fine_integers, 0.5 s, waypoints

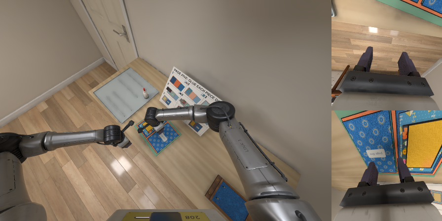R 409 49 81, -16 -13 -98, 76 62 -21, 50. L 330 250 110, 0 0 -100, -71 -70 0, 64. Base. Head 0 66. Camera 220 0 802, 41 0 -91, 0 -100 0
40922,4905,8094,-13091,-27471,2910,4974,32964,25008,10965,-28979,12075,-1,6400,0,0,0,-14,11493

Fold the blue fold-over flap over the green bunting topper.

36389,9086,13195,-13086,-27467,2910,9400,32962,25008,10966,-28978,12076,-1,9400,13,13,0,-17,11490
